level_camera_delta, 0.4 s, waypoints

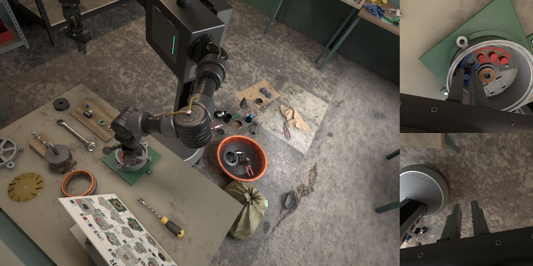R -463 851 1029, 0 100 0, -95 0 30, 18. L -123 924 453, -1 100 0, -11 0 99, 11. Base. Camera 973, 15 81 56, 98 -18 0

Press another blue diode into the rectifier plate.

R500500500500500500500 L500514500500500500489 B500500500
